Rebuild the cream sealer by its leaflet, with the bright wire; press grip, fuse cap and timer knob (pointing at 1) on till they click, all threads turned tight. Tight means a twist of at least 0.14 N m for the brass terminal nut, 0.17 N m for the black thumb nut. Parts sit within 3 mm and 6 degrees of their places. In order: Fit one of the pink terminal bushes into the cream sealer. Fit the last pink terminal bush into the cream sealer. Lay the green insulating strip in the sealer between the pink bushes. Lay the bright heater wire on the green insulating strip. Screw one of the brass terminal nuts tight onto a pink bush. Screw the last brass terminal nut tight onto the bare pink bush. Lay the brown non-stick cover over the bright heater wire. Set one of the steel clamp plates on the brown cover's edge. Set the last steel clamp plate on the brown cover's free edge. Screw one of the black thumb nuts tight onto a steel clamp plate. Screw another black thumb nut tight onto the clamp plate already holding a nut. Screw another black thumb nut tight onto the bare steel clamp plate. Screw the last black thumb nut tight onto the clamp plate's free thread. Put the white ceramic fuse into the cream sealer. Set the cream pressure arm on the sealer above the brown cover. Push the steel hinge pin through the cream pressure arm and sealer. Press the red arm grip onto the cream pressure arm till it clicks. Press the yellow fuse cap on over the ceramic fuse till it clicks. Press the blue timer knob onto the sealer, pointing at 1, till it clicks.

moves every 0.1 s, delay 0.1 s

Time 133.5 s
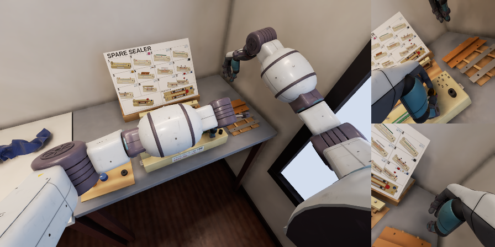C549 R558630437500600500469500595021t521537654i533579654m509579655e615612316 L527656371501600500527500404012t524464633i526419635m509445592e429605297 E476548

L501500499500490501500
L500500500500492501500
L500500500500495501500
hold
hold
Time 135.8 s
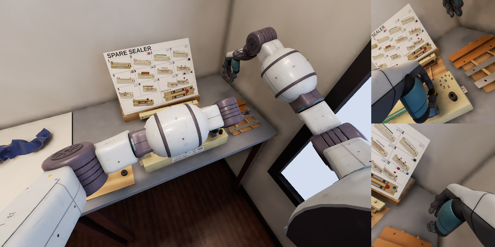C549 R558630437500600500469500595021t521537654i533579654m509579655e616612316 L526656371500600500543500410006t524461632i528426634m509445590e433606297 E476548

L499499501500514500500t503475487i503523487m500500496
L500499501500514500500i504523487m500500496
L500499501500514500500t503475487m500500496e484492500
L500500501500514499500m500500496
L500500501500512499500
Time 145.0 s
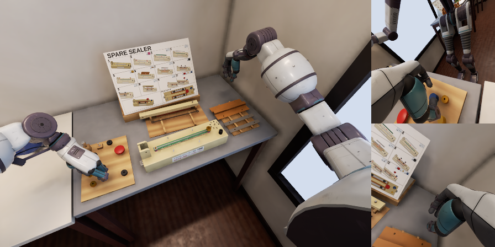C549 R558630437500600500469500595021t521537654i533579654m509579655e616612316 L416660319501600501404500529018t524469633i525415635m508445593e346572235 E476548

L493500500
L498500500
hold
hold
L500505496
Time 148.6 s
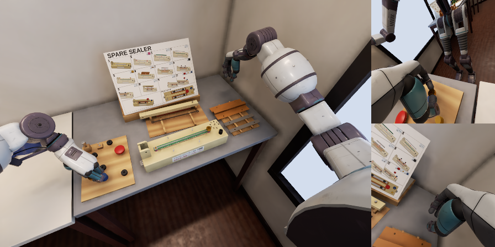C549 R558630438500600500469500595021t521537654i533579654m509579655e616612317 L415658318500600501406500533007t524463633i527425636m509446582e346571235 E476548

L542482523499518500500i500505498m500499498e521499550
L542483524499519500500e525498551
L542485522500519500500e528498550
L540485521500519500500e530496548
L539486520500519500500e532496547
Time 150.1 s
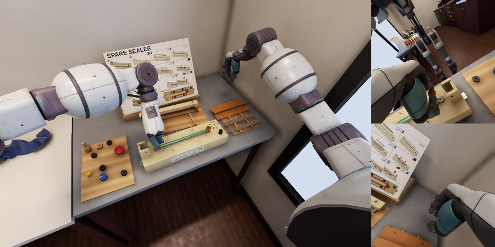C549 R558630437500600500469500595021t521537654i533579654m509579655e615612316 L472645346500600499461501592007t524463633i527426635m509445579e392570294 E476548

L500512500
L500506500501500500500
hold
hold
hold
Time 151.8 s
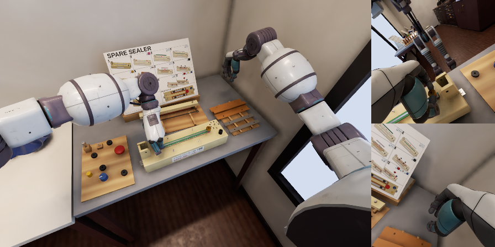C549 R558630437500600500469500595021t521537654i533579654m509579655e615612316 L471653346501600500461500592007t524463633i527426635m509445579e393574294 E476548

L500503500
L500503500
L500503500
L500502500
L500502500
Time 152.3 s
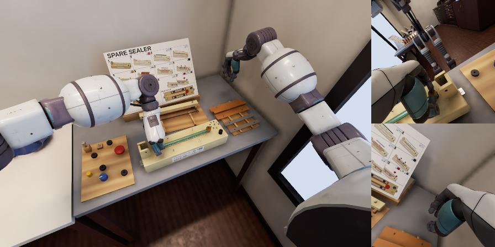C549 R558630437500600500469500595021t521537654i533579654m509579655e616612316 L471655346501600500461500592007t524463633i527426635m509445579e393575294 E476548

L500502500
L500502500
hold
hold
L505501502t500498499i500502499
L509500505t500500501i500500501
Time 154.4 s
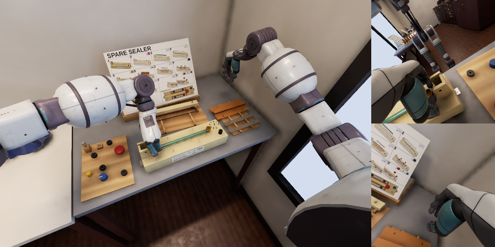C549 R558630437499600500469500595021t521537654i533579654m509579655e616612316 L468655347501600501460500592012t524464633i526418635m509446590e391574292 E476548

L532501506m500500501e521503513
L523501521e526502516
L506500523e519500512
L480500511t498497499e497498499
L469499494t500499500m500500501e479497488
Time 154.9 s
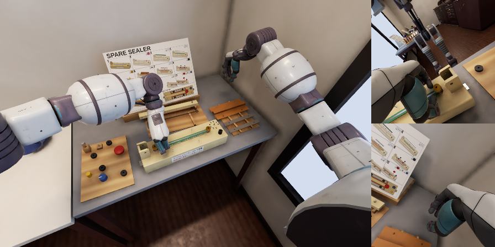C549 R558631437500600500470500595021t521537654i533579654m509579655e615612316 L475656349501600500460501592011t524465633i526420635m509446592e397575295 E476548

L479500478e475498485
L497501475i501505498
L521500488
L531500507
L523500521e526500517
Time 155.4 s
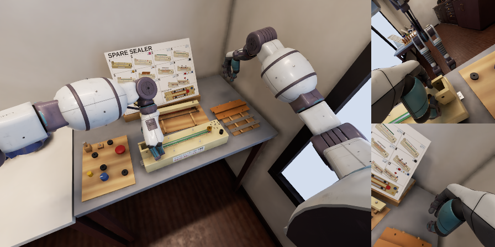C549 R559630437500600500469500595021t521537654i533579654m509579655e616612316 L471655343501600501460499592013t526466634i526420635m509446593e391575292 E476548

L506501523t495494497i500499500
L480499512
L469500494t500499500
L479501478t501500501e476498484
L497500475i501505499e484498489
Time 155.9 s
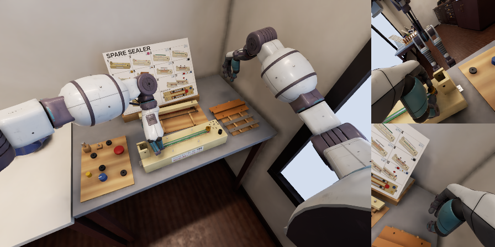C549 R558630437499600500469500595021t521537654i533579654m509579655e615612316 L468655348501600500460500592012t524464633i525416636m509446593e393575294 E476548

L522500488e504501503
L532501506e521504514
L522501521t497498499e525503516
L505500524t494493497e519499512
L480500512
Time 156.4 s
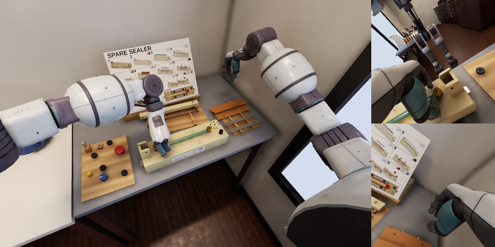C549 R558630437500600500470500595021t521537654i533579654m509579655e615612316 L475655348501600500460500592012t525466634i526420635m509446593e395575294 E476548

L470499493t500499500
L479500478
L497500475e483499489
L521501488t500501500e504500503
L531500506
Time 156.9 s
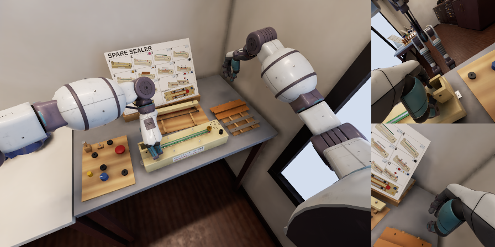C549 R559630437500600500469500595021t521537654i533579654m509579655e617612316 L470655343501600501460500592012t525465634i526419635m509446593e391575291 E476548

L523500521
L506500523t494495497
L481499512
L469499494t500499500e480494488
L479501478e476496485
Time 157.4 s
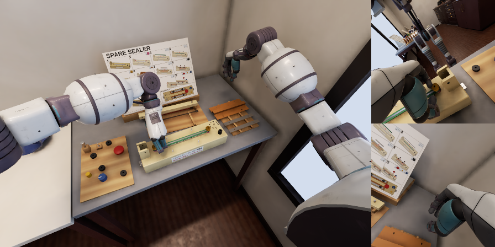C549 R558630437499600500470500595021t521537654i533579654m509579655e615612316 L471655349501600500460500592013t523464633i525416636m509446593e395576295 E476548

L497501475e483498489
L521501487
L531500506
L523499522
L506501524t494494497
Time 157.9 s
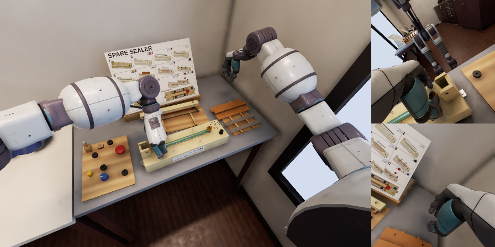C549 R559630437500600500469500595021t521537654i533579654m509579655e616612316 L475655346502600501460500592016t528469636i526420635m509446593e393575293 E476548

L481500512e498495500
L469499494t500499500e480493489
L479500478e475496485
L497501475e483501489
L521501488t500501500e504503502
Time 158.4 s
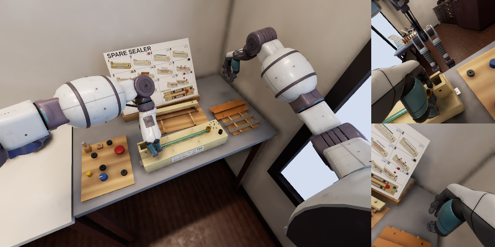C549 R558630437499600500469500595021t521537654i533579654m509579655e615612317 L468655347501600501460500592011t524464633i526418636m509446593e391575293 E476548

L531500505e520503512
L521500512
L506501509t494494497
L494500505
Lt500499499
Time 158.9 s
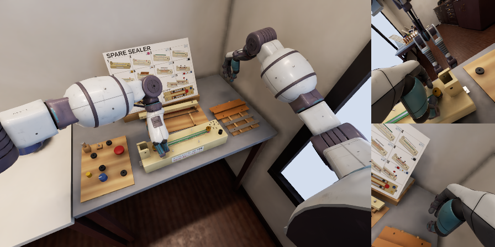C549 R558631437499600500470500595021t521537654i533579654m509579655e615612316 L474656346501600500460500592011t524464633i526420635m509446593e394576294 E476548

Lt501500500
hold
hold
hold
L502499507
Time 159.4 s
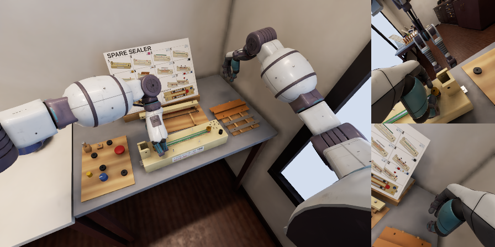C549 R558630437500600500469500595021t521537654i533579654m509579655e615612316 L474656347501600500460500592011t524464633i526420635m509446593e395576294 E476548

L501499512500501501500
L488500505
L476501492e480496489
L480501480e475497485
L496499478e484499490
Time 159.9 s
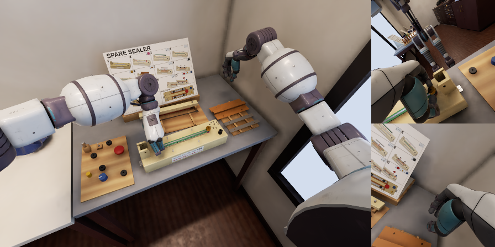C549 R558630437499600500470500595021t521537654i533579654m509579655e615612316 L468655347500600501461500592012t524464633i526417636m509446593e393575294 E476548

L518499490e505502502
L530500507e521503513
L524501519e524502515
L508502520t493496498e517501510
L482501509e495498497
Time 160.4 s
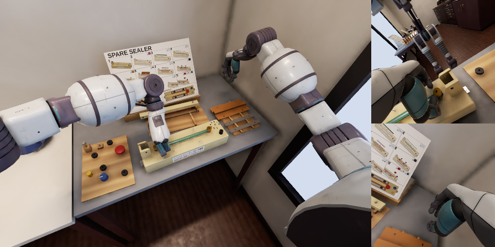C549 R558630437500600500469500595021t521537654i533579654m509579655e616612316 L476655347501600500461500592012t526466634i526420635m509446593e397575295 E476548

L469498494t499500500e479496487
L478501479t501500501e476499484
L496501479e484500489
L521501491e505502503
L532501507e521504513
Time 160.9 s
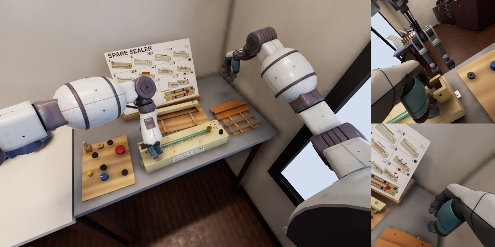C549 R559630438500600500469500595021t521537654i533579654m509579655e617612317 L470655344501600501461499592011t524464634i526419635m509446593e391575292 E476548

L524500520t498499499e524502515
L506500520t495495497e516500510
L481500508e495497497
L469499492e479496487
L479500480e476498484
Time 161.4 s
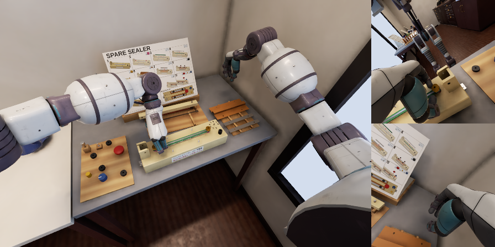C549 R558630437499600500470500595021t521537654i533579654m509579655e615612316 L471655349500600500461500592012t524464633i526417636m509446593e396575295 E476548

L497501479t500500501e485501489
L521501491e505503503
L531500508e521503513
L524501519e525502515
L507502521t494495498e517501510
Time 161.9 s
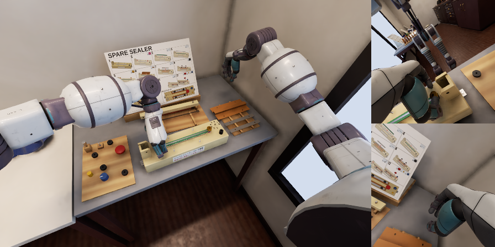C549 R559630437500600500469500595021t521537654i533579654m509579655e616612316 L473655345500600501461499592015t529469635i526419635m509446593e394575294 E476548

L481501509t499498499e495498497
L470500493e478497487
L478500480e475498484
L497500479e485500490
L521500491e505502502
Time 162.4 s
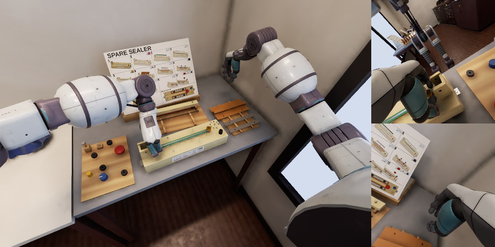C549 R559630437500600500469500595021t521537654i533579654m509579655e616612317 L468655345501600501461499592011t524464633i526419635m509446593e392575293 E476548

L531500508e521503513
L524500520e524502515
L507502520t494496498e517501510
L481500509e495497497
L469499493t500499500e479496487
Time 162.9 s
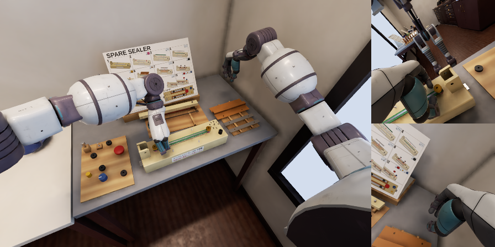C549 R558631437500600500469500595021t521537654i533579654m509579655e615612316 L475655348500600500461500592012t524465633i526420635m509446593e397575296 E476548

L478501479t501500500e475499484
L497502479e484501489
L521500492e505502503
L531500508e521503513
L524500519e524502515
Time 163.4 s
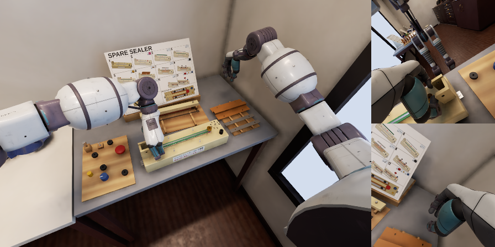C549 R559630437500600500469500595021t521537654i533579654m509579655e616612316 L472655344500600501461499592014t530467634i526419635m509446593e392575292 E476548

L507502520t493496499e517501510
L482501509e495498497
L469499493t500499500e479496487
L478501480t501500500e476499484
L496501479e485501489
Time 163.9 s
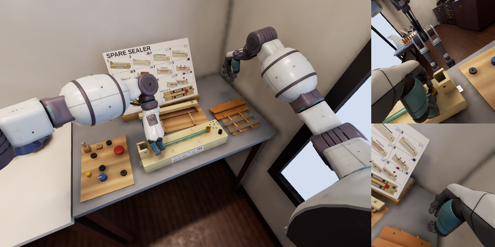C549 R558630437499600500469500595021t521537654i533579654m509579655e615612316 L468655347500600501461500592012t524464633i526418636m509446593e394575294 E476548

L521500491e505503502
L532500507e521503513
L524500519e524501515
L506502520t495496498e516500510
L481500509e494498497
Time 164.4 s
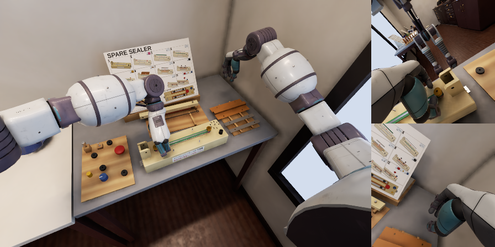C549 R558630437500600500470500595021t521537654i533579654m509579655e615612316 L476656347500600500461500592012t525465634i526420635m509446593e396575295 E476548

L469499493e479497487
L479501480e476499484
L496500479e485500489
L521501490e505503502
L530500506500499500500e518503511
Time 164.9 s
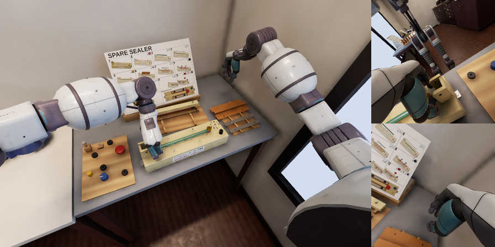C549 R559630437500600500469500595021t521537654i533579654m509579655e616612317 L470655343501600501461499592012t524465633i526419635m509446593e391575292 E476548

L518501512500493499500e511503506
L498504507499485500500e492505494
L486503502499470500500t498496499e472506479
L490500500500461499500e466506473
L496498500500470499500
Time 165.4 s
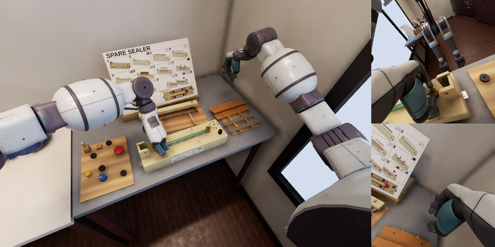C549 R558630437499600500469500595021t521537654i533579654m509579655e615612316 L471656346500600500437500577012t523465633i526420635m509446593e389576290 E476548

L499499500500486499500t500498499
Lt501499500
Lt501500500
hold
L500500500t500501500i500503500
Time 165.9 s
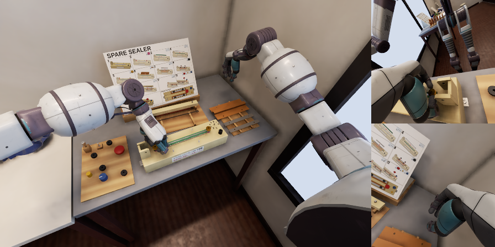C549 R558630437499600500469500595021t521537654i533579654m509579655e615612316 L471656347501600500423500563011t524464633i526420635m509446593e383578285 E476548

L501500500i500505500
L502500501
Li501505500
Li501505500
Li500501500
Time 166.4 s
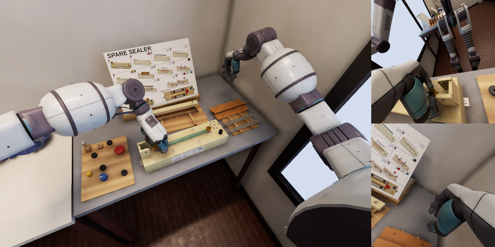C549 R558630437500600500469500595021t521537654i533579654m509579655e615612316 L472656347501600500423501564009t524465633i527425636m509446593e383578286 E476548

L499500500500503500500t501489496i501508495m500500498
L499500500500508500500t502479491i503517490m500500496
L500500500500512500500t504473487i505523485
L501499500500514500500m500500496
L501499499500514500500t504475487i505525485m500500496
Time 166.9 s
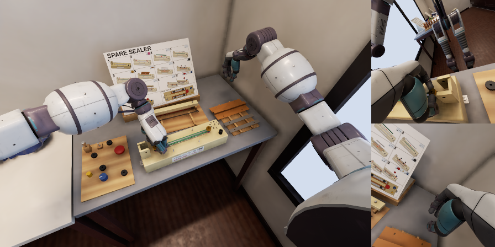C549 R558630437500600500469500595021t521537654i533579654m509579655e616612316 L472656347501600500431501572005t524461632i527426635m509446589e386578287 E476548

L500499499500514501500m500500496
L500499499500514501500i505524485m500500496e511494510
L500499499501515500500m500500496
L500500499500514500500
L500499499500514500500m500500496
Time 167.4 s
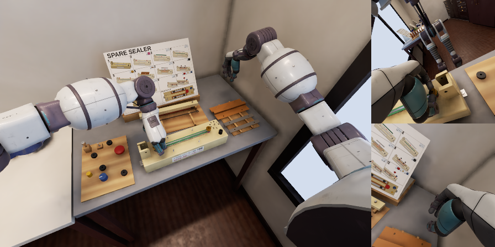C549 R558630437500600500469500595021t521537654i533579654m509579655e615612316 L472656347501600500448500586004t524461633i527427635m509446583e391577292 E476548

L500499499500514501500
L500499499501515501500e510493509
L500499499500514500500m500498499
L500500499500514500500
L499500500500514500500
